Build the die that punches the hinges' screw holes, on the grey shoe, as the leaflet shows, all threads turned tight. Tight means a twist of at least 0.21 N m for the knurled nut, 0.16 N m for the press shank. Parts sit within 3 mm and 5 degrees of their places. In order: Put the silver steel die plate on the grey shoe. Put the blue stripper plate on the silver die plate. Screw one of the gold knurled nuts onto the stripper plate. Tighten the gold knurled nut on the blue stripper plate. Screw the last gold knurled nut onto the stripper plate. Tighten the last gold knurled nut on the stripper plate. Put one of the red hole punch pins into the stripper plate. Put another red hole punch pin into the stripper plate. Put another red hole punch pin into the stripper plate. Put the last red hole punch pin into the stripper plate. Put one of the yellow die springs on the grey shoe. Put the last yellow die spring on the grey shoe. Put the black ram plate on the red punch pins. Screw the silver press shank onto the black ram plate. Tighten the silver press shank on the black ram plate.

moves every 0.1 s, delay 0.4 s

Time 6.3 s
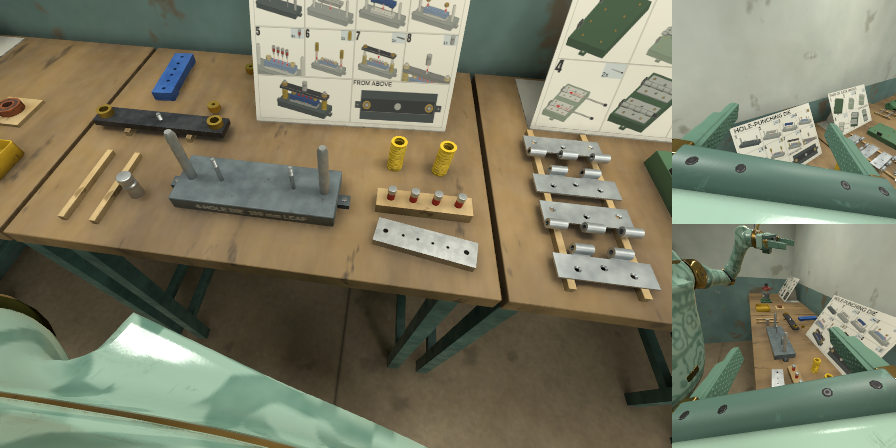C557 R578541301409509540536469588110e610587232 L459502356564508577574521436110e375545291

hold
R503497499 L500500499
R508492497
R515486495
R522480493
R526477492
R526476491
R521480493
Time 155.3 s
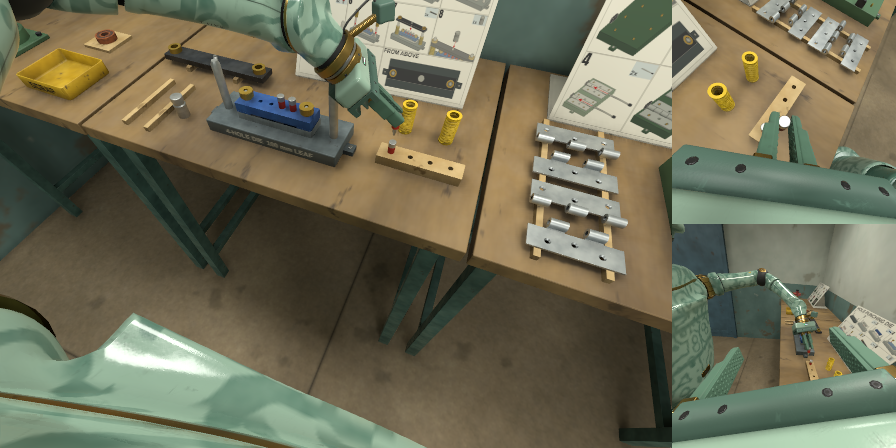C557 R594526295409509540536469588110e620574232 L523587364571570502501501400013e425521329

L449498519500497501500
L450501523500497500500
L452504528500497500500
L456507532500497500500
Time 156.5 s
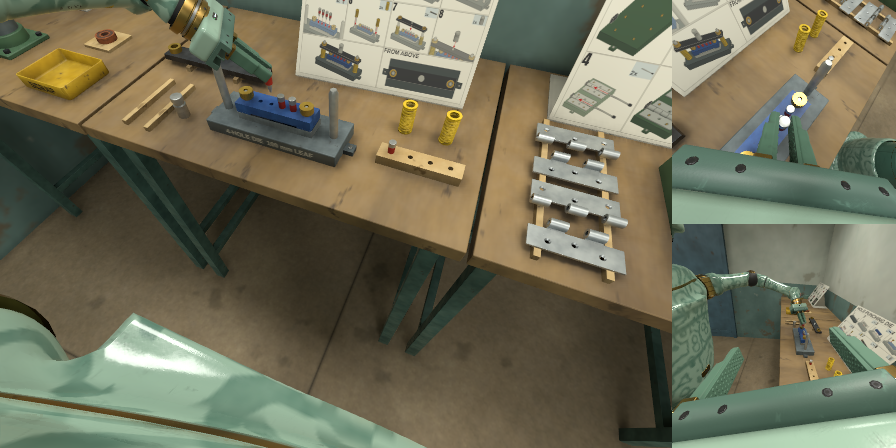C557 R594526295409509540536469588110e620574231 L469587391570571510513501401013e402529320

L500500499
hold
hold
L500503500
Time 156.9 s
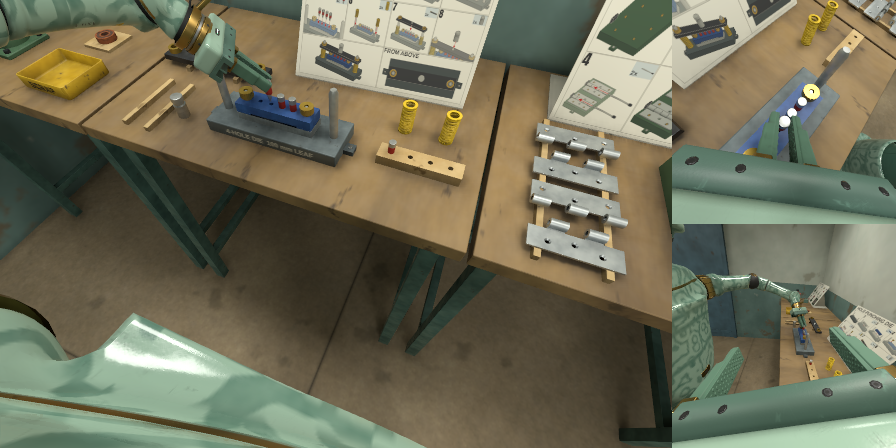C557 R594526295409509540536469588110e620574232 L468593393570571511515501401013e404533322

L500507500501500499500
L500509500
L499509500
L499509500
L500508499
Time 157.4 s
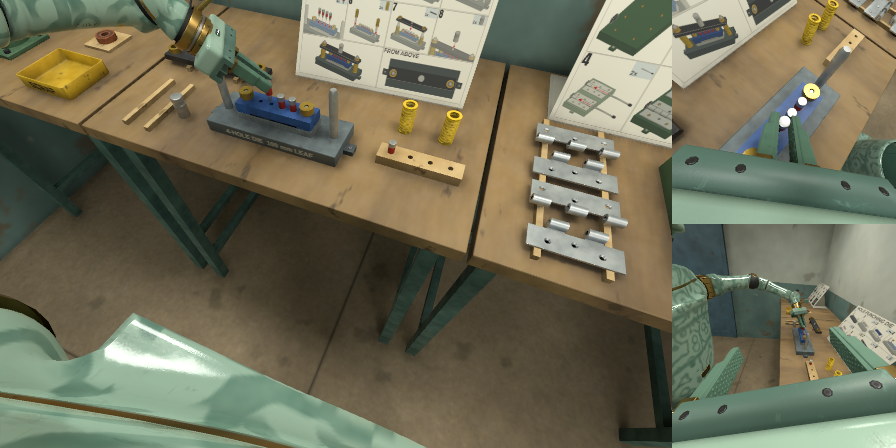C557 R594526295409509540536469588110e620574232 L468594393570571511514501401013e404534322

L500505499
hold
hold
hold
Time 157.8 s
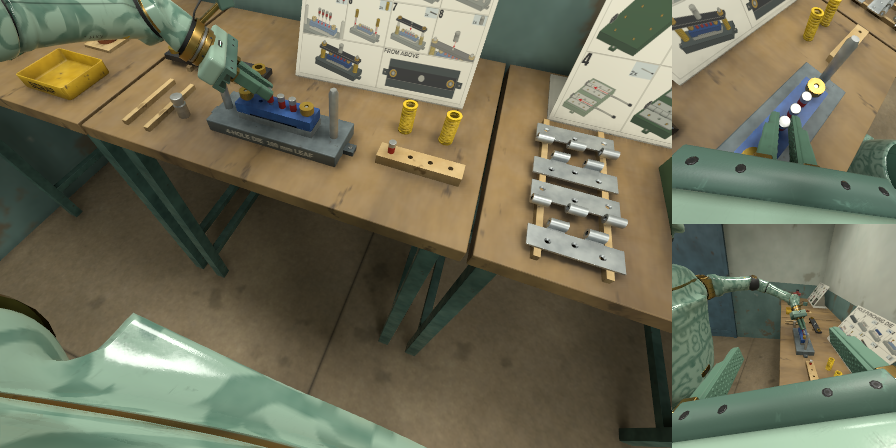C557 R594526295409509540536469588110e620574232 L468599393571570511515501401013e404536322

L500500500500500500510
L500500500500500500509
hold
hold
hold
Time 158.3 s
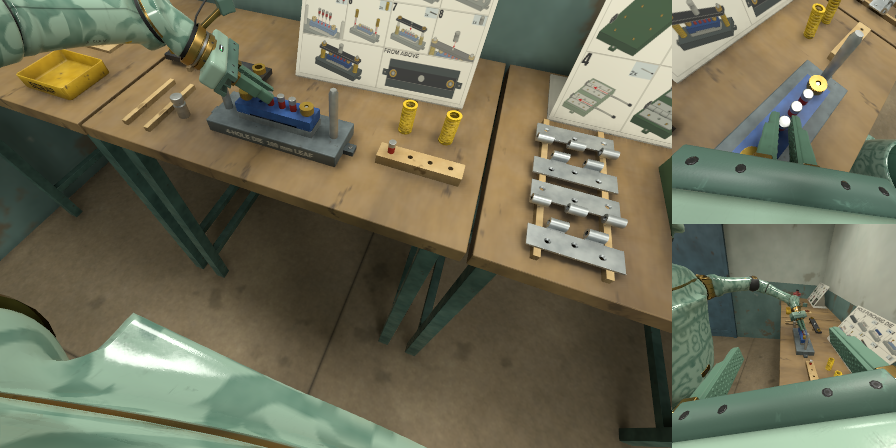C557 R594526295409509540536469588110e620574232 L468599393571570511515501401013e404537322

hold
L500490499
L501479499
L505473497500500501500
L512471495
L525473491500500502500e504480501
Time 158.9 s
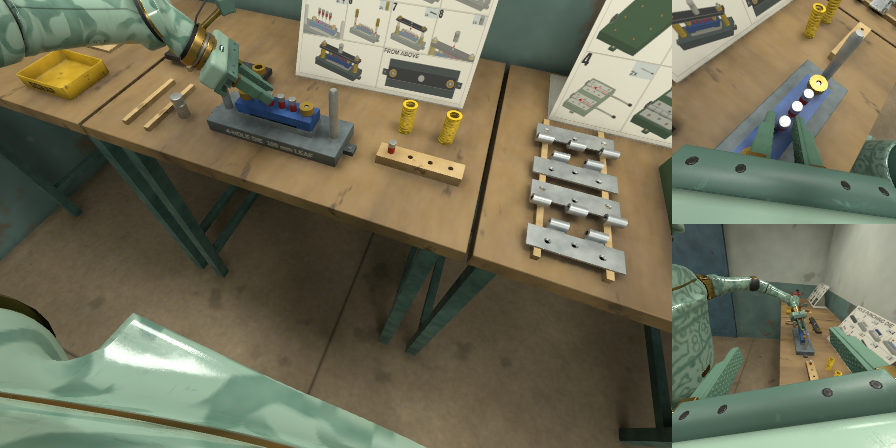C557 R594526295409509540536469588110e620574231 L468599393571570511515501401022e404536322

L538477486499500503500
L545482483499500503500
L547487482500500503508
L547493482500500504500
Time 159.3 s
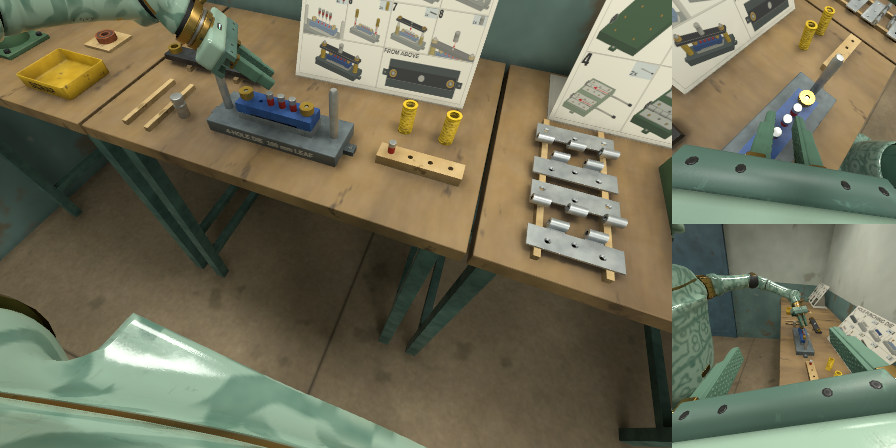C557 R594526295409509540536469588110e620574232 L473587391570571512515501401022e404529322

L547498482499500504500e528484510
L547505482499500503500e532487511
L546514482500501503500
L542523484500501504500
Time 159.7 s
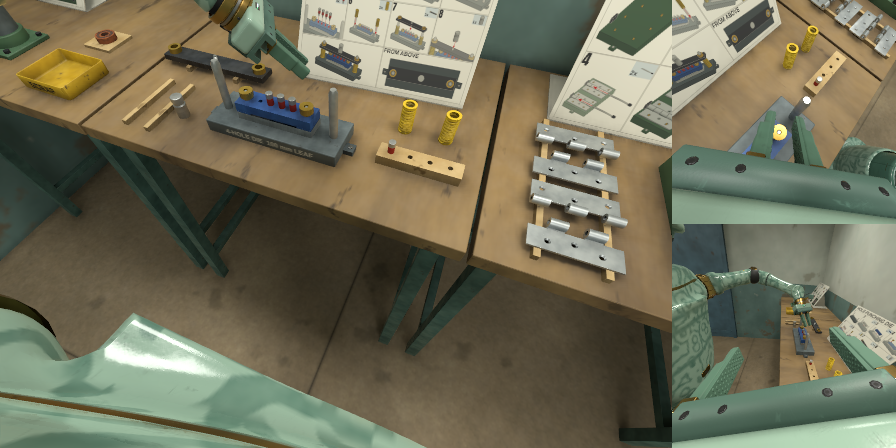C557 R594526295409509540536469588110e620574232 L493580384566574511515501401030e412521325

L537531486499500504500
L531535488500500503500
L526536489500500502500
L518529492500500502500
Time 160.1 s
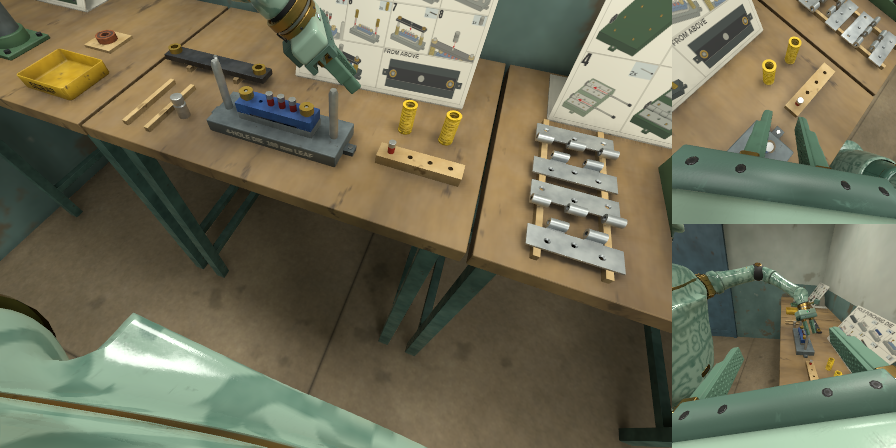C557 R594526295409509540536469588110e620574232 L514584376562578509514501401030e427518329

L511520495
L505510497
hold
hold
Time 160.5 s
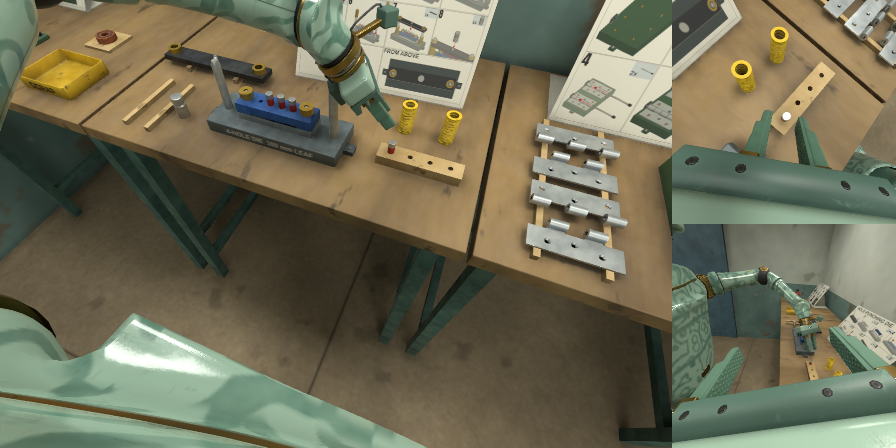C557 R594526295409509540536469588110e620574232 L528600371558581508513501401030e440524332

hold
L500499500
hold
Le494510501
Le489520502
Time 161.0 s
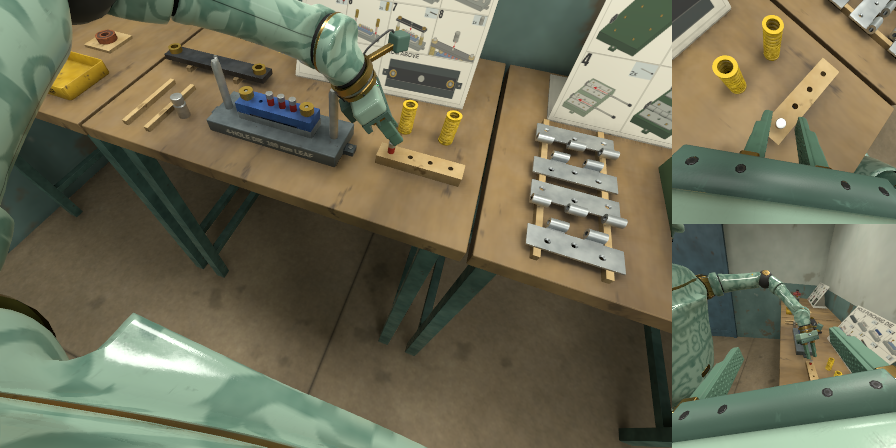C557 R594526295409509540536469588110e620574232 L530604370558581509513501401030e442525332

L500499500e488523501
Le489524500
L500499500e490525499
Le493526499
L500499500e494526498
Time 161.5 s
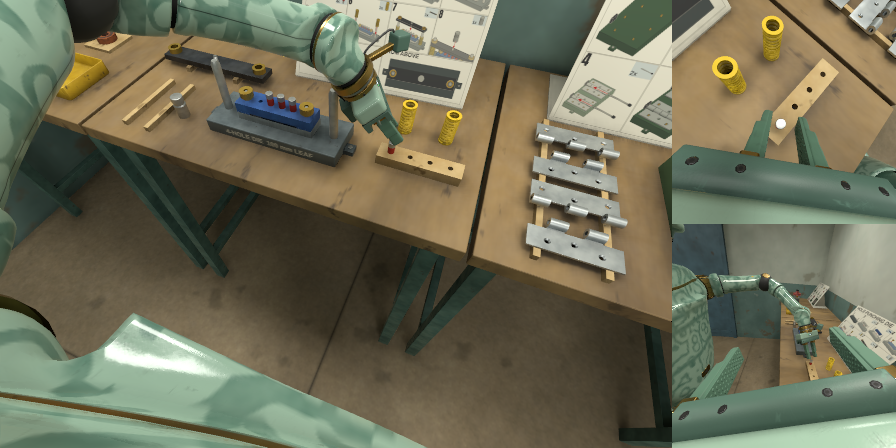C557 R594526295409509540536469588110e620574231 L530604370558581508513501401030e438532333

L500499500501500500500e496527497
L501499500e498527496
Le500527495
Le500521496
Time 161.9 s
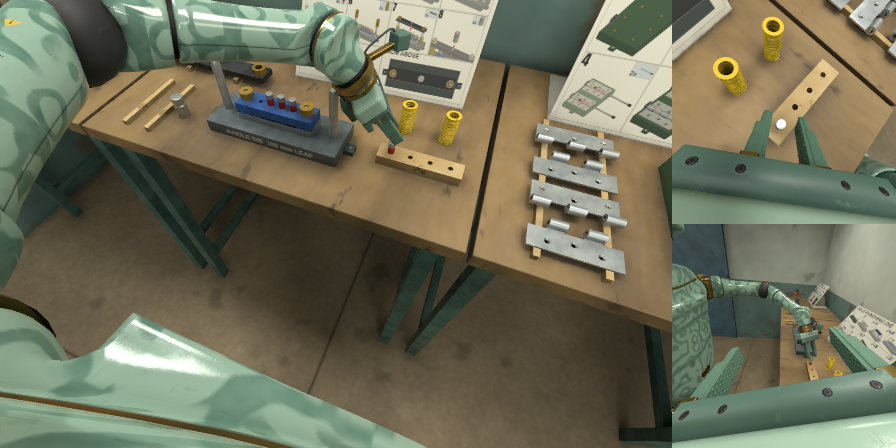C557 R594526295409509540536469588110e620574231 L530604370558581508513500401030e435543332

L500499500
hold
hold
hold
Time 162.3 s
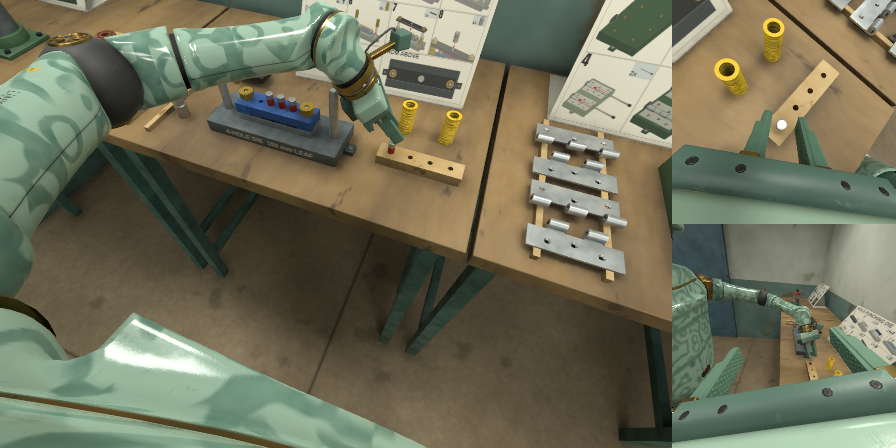C557 R594526295409509540536469588110e620574232 L530604370558581508513501401030e434554330

L499508499
L499515499499500500500
L499517499
L499514499
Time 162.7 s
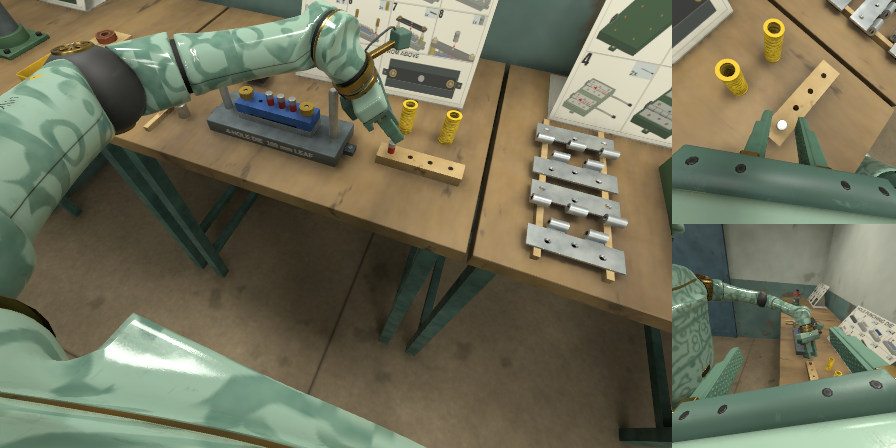C557 R594526295409509540536469588110e620574232 L530604370558581509513501401030e434554330

L499508499
L500502500
L500500500
L500499499500500500477
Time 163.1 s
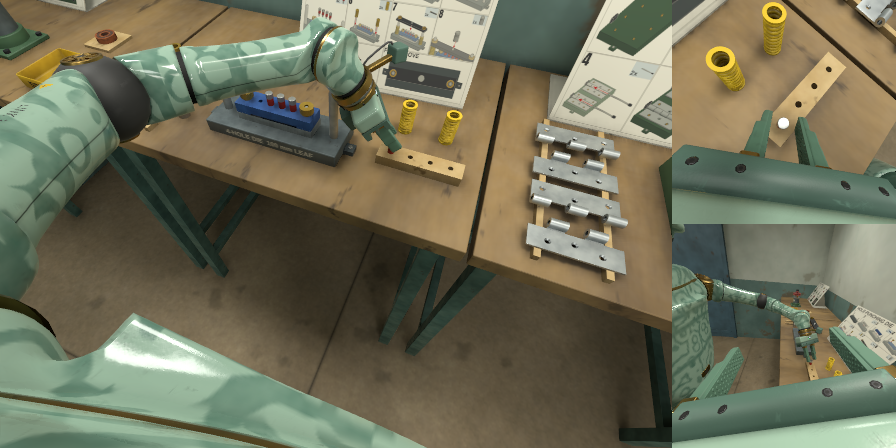C557 R594526295409509540536469588110e620574231 L529611370558581508513500401030e435558330

hold
hold
L500500500
hold
hold
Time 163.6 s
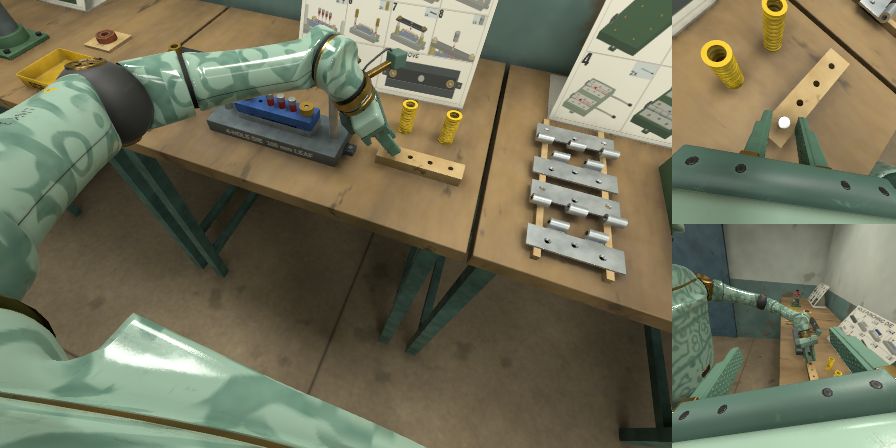C557 R594526295409509540536469588110e620574232 L529611369558581508513500401014e435558330

L499491500
L499482500
L500476499
L499474499
L496473498
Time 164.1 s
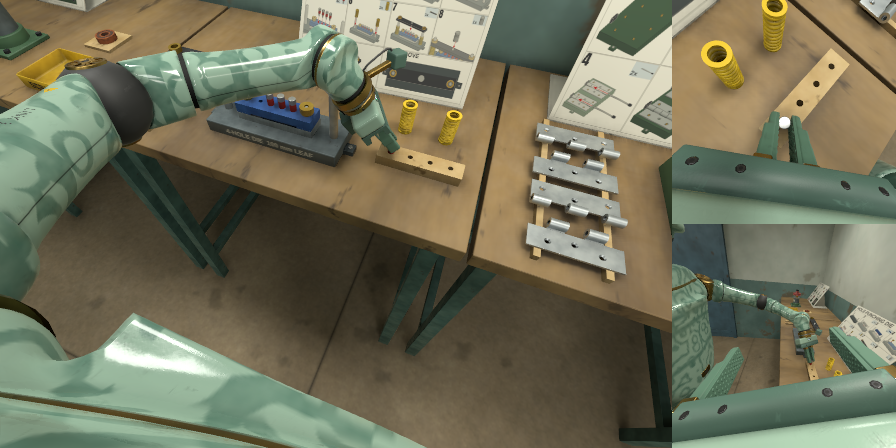C557 R594526295409509540536469588110e620574231 L529610370558581508513500401014e435557330

L492473497
L482473495
L473473493
L463475493
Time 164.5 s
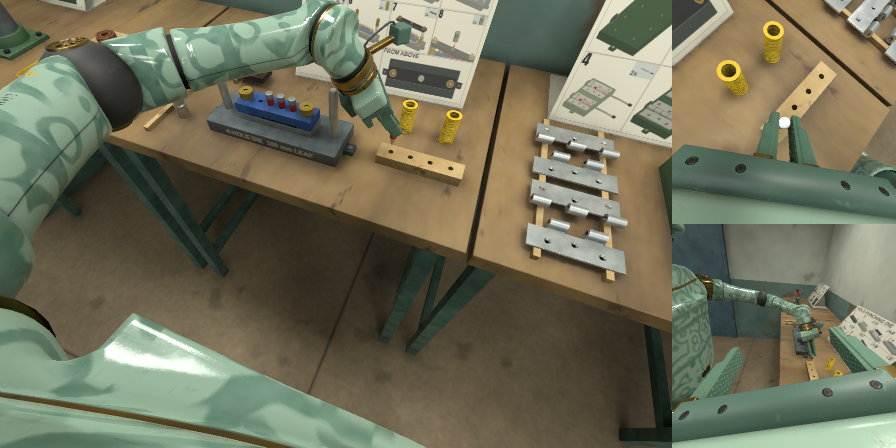C557 R594526295409509540536469588110e620574232 L529599369558581508514500401014e433552331

L457477495
L453482499
L451487504
L451492510
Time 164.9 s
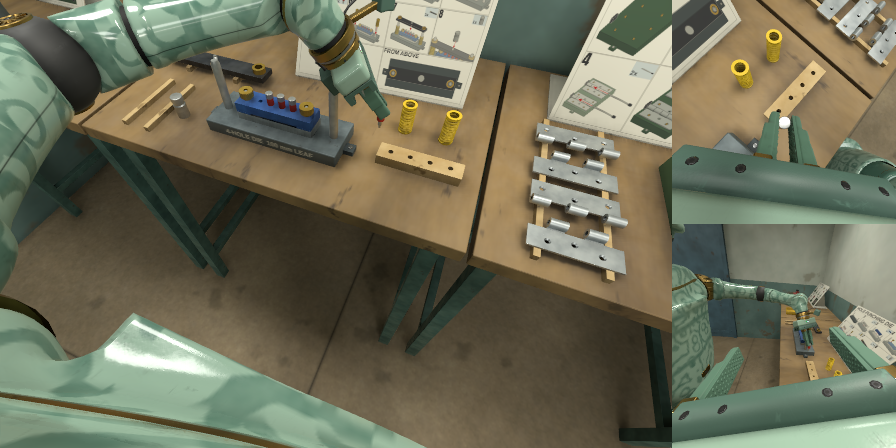C557 R594526295409509540536469588110e620574232 L517587367558581508514500401014e421546329

L452496515
L453500519
L455502523
L458504528
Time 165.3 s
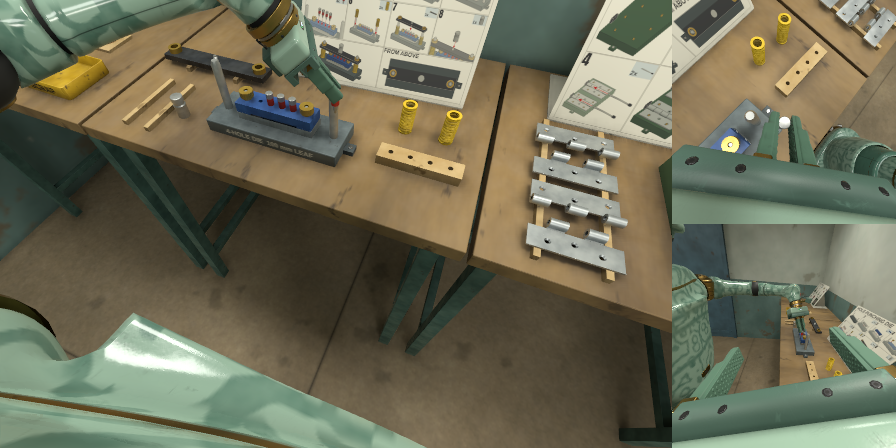C557 R594526295409509540536469588110e620574232 L499581368558581508513500401014e409543324

L462506532
L467508533
L473510531
L482513523
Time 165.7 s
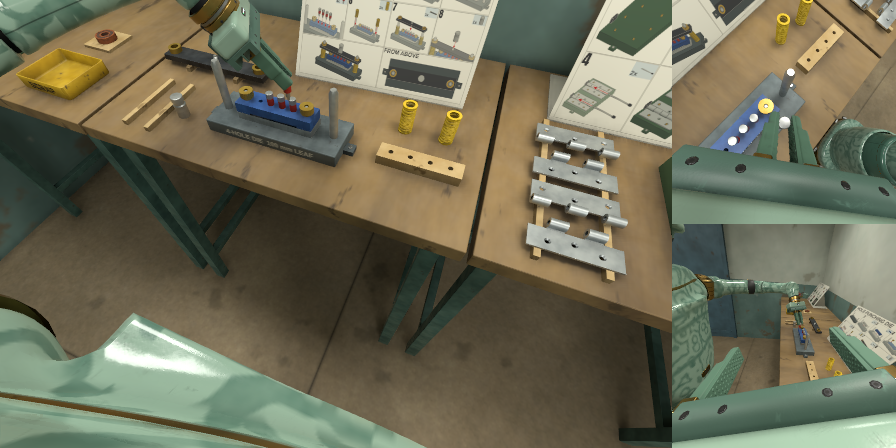C557 R594526295409509540536469588110e620574232 L478581378558581508513500401014e400542319

L490516514
L496518507
L499516502
L500509500
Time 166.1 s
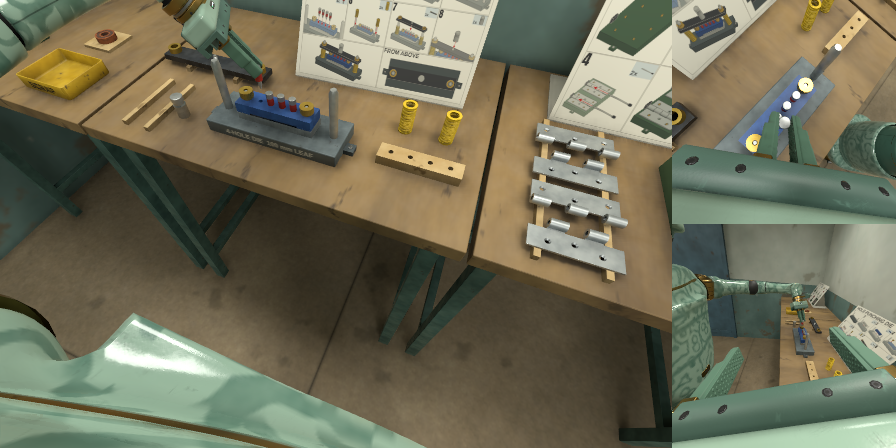C557 R594526295409509540536469588110e620574231 L464586392558581508513500401014e402543321

hold
hold
hold
L500503500
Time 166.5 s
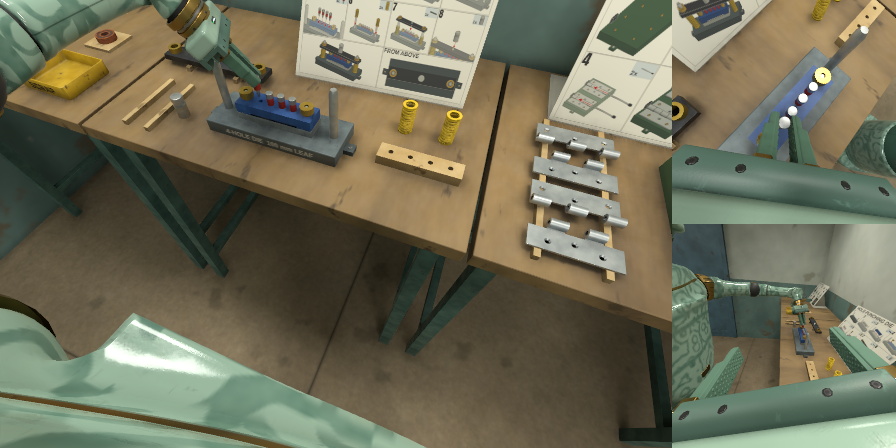C557 R594526295409509540536469588110e620574231 L463593394557582508514500401014e405546322

L500508500500500501500
L500509500
L500509500
L500509499
L499508499
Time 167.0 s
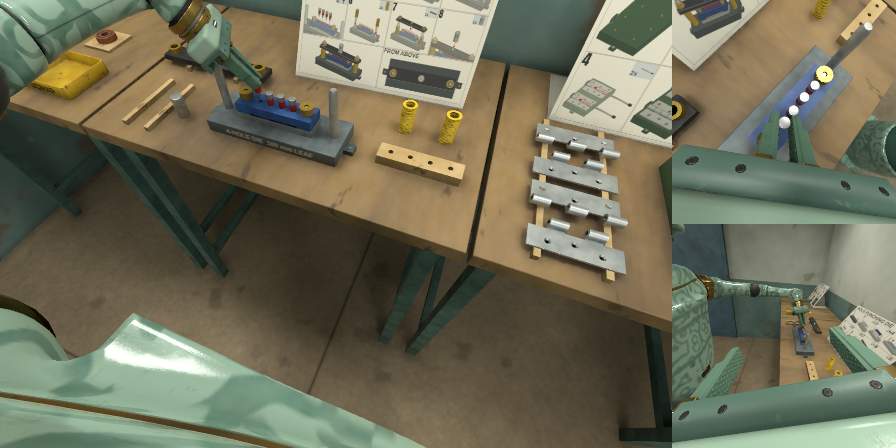C557 R594526295409509540536469588110e620574232 L463595395557582508514501401014e406546322

L500504500
L500501500
hold
hold
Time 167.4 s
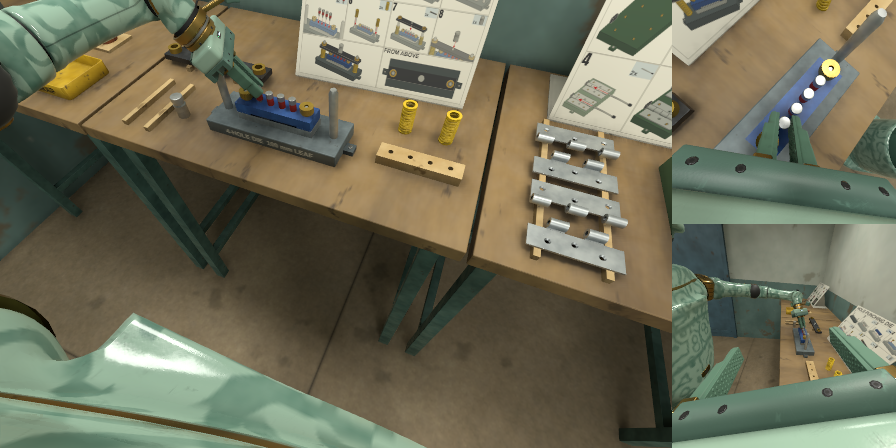C557 R594526295409509540536469588110e620574232 L463599395556582508514501401014e406548322

L499499499500500500510
L500499499500500500509
hold
L500499500
hold
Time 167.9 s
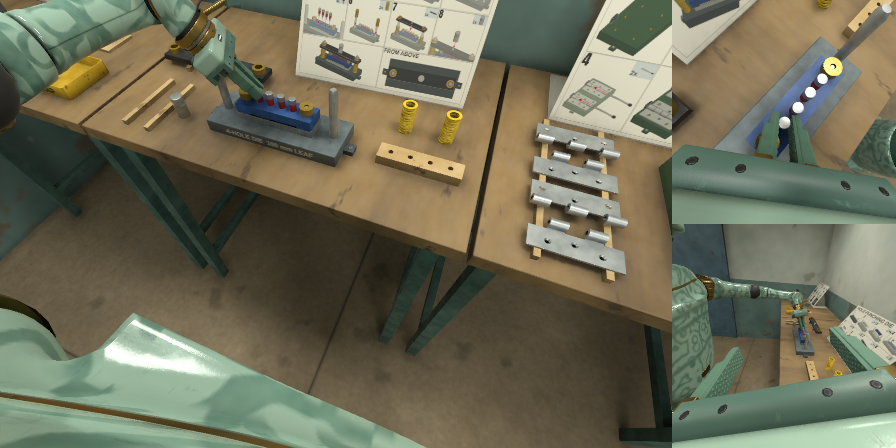C557 R594526295409509540536469588110e620574232 L463600395556582508514501401016e406548322

hold
L500490499
L501479499
L509474499500498499500
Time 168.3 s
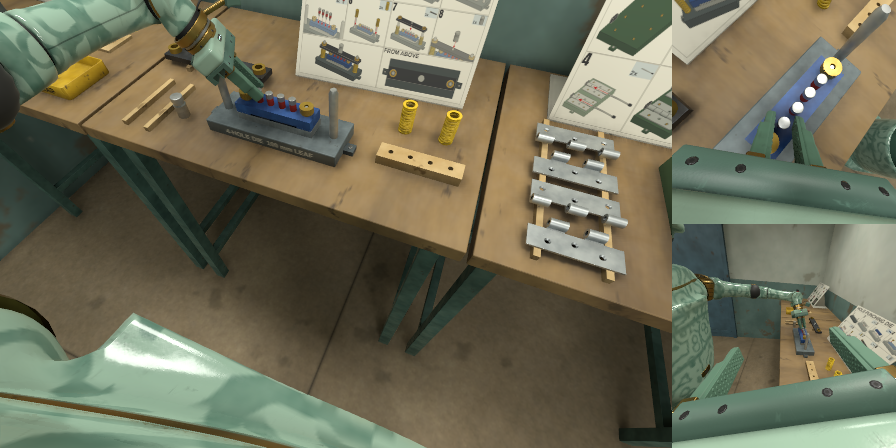C557 R594526295409509540536469588110e620574232 L463600395556582508514501401023e406548322

L520474499500496499500
L535480499501494498500
L548486499501492497500
L553491498501491497500
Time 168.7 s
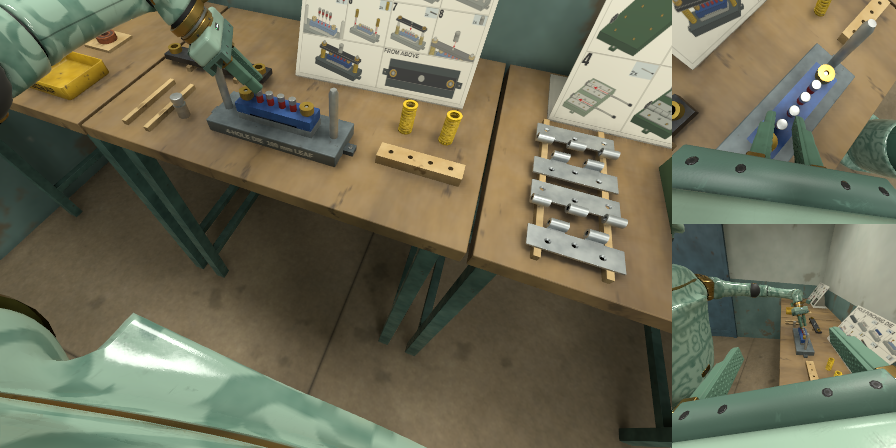C557 R594526295409509540536469588110e620574232 L465592395557582509515500401023e406545322

L554493498501490496532
L554495498501489496500
L554497498501489496500
L554501499502489496500
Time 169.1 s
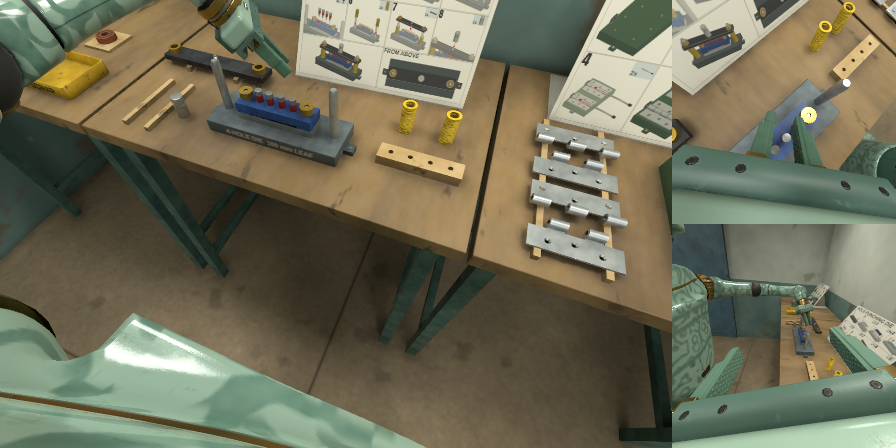C557 R594526295409509540536469588110e620574232 L484586394558580516526501403023e411545325

L553506499502489497500
L551512498502489497500
L549517499502490496500
L545523499502490497500
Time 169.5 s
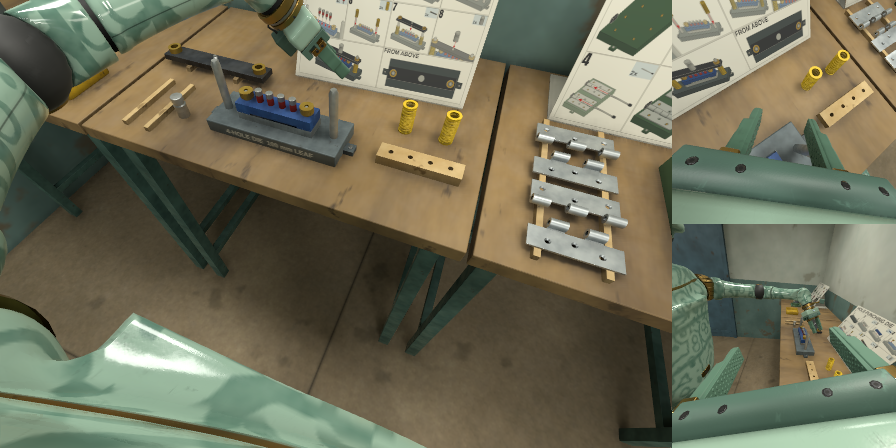C557 R594526295409509540536469588110e620574232 L508585394559576527541500409055e422547329

L540527499502491498500
L530523499502493498500
L518517499501495498500
L508508500
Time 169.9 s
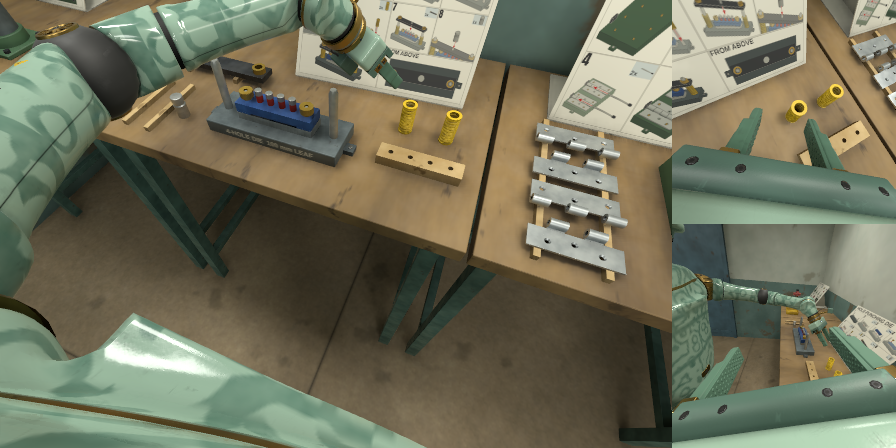C557 R594526295409509540536469588110e620574232 L530592393558573537555500416055e438552331

hold
L499500500
hold
hold
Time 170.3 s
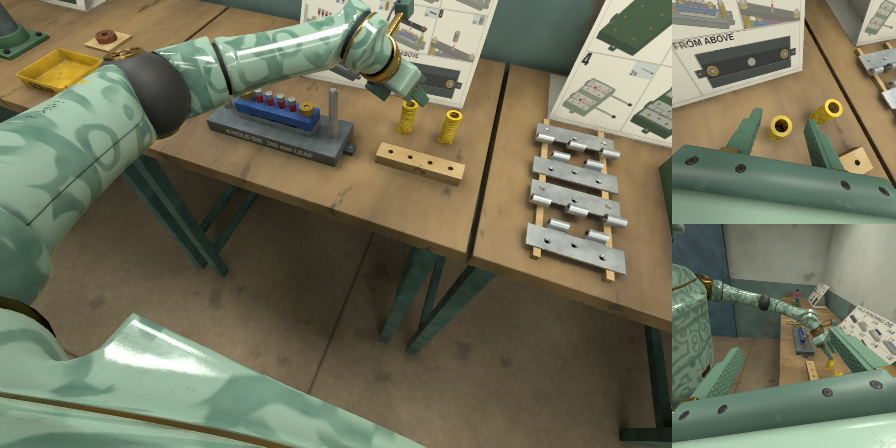C557 R594526295409509540536469588110e620574232 L540600392557571542561499420055e447556331

hold
L499507500
L499513500
L500515500500499500500
L500515500
L500515499
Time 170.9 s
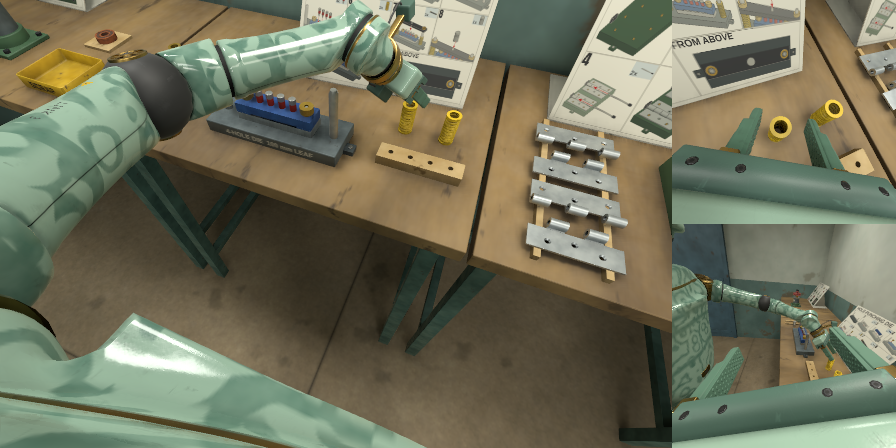C557 R594526295409509540536469588110e620574232 L540600392557570543561499421055e447556330

L500512499
L499507499
hold
hold
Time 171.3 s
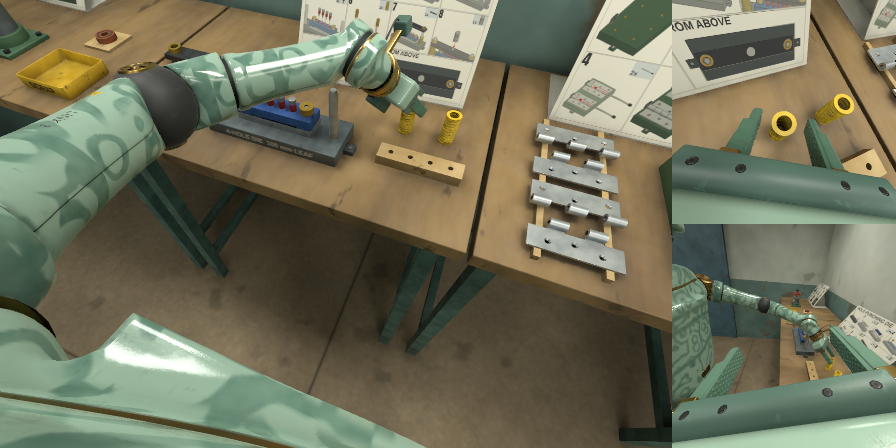C557 R594526295409509540536469588110e620574232 L540607393556571543561499421055e449561329

L500499500500500500470
hold
hold
hold
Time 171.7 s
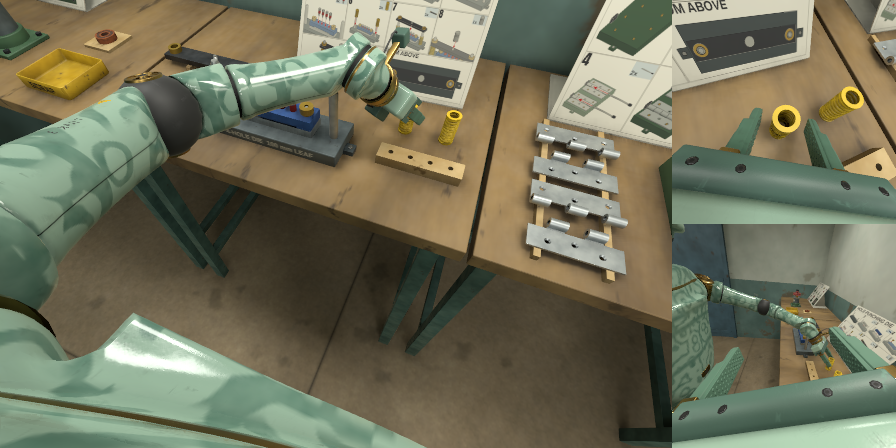C557 R594526295409509540536469588110e620574232 L540610392556571543561499421055e449562329

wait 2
L500490500
L499481499
L497474498500502500500e492484505
L495469497500504500500
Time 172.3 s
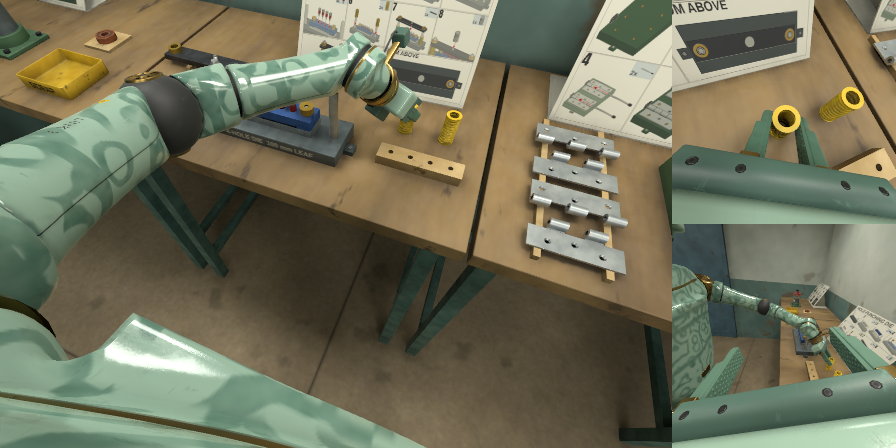C557 R594526295409509540536469588110e620574232 L540610392556571543561499421030e449562329

L490462496500505500500
L487455494500507500500
L483451493500508500500
L479453491500509500500
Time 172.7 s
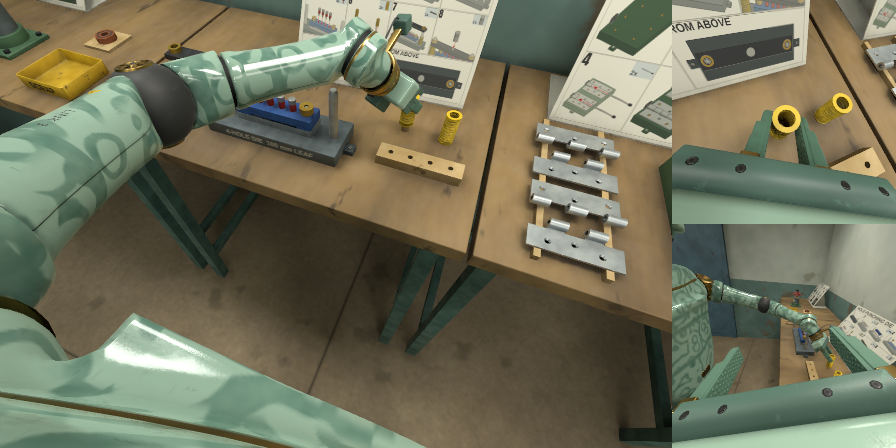C557 R594526295409509540536469588110e620574232 L539601392557571542560500420030e446556331

L472461489500510500500
L464469487499510500500
L456482485499509500500
L453494483500509500500
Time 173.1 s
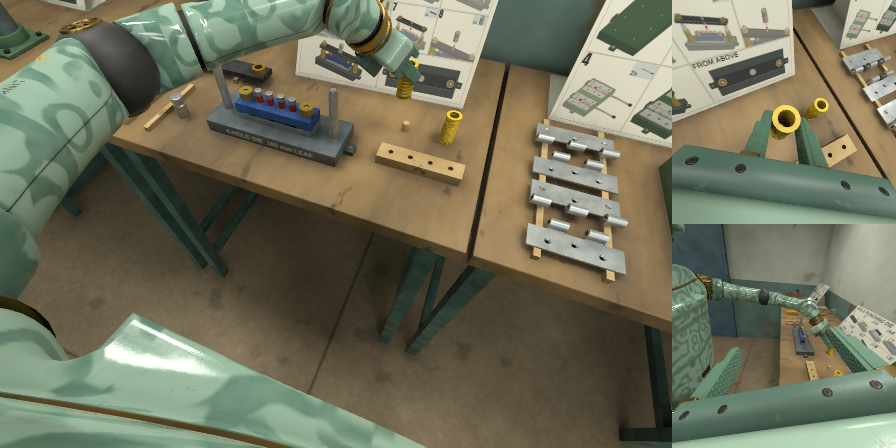C557 R594526295409509540536469588110e620574232 L533582390561570536551500414030e436546332

L454499484500508500500
L459501486499506500500
L473505490499504500500
L487510495500503500500
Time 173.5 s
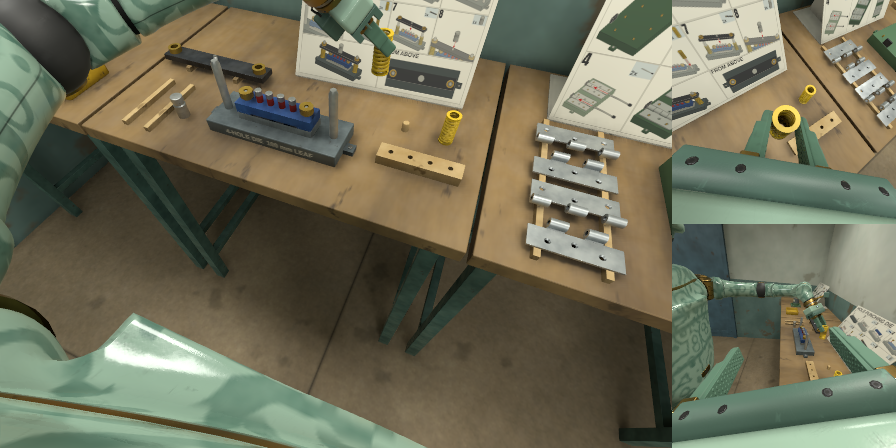C557 R594526295409509540536469588110e620574231 L516571384565570528539500408030e418543328

L495508499500501500500
hold
hold
L500499499
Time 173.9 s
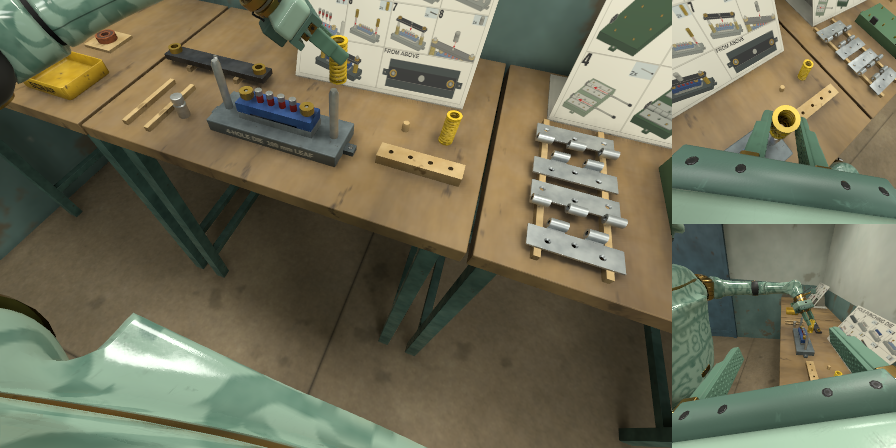C557 R594526295409509540536469588110e620574232 L502572379567570522531500405030e407544323

hold
L500503499
L499507499
L499509499
L500509500
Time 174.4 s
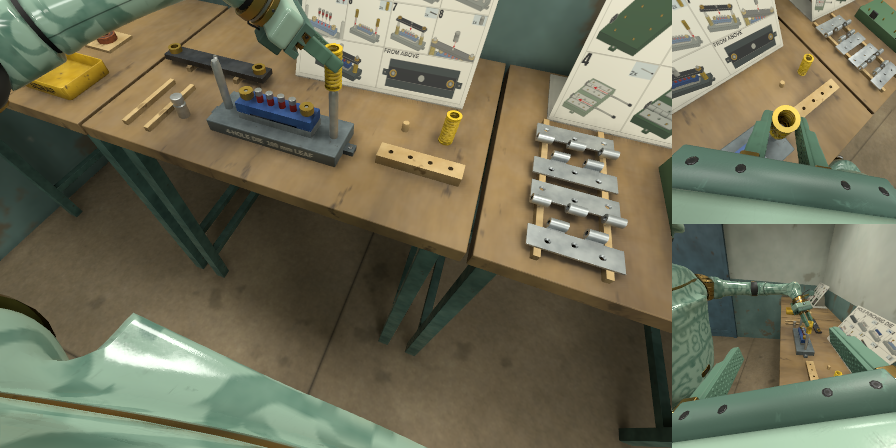C557 R594526295409509540536469588110e620574232 L501574379568570522531500405030e407544323

L500509500
L500508499
hold
hold
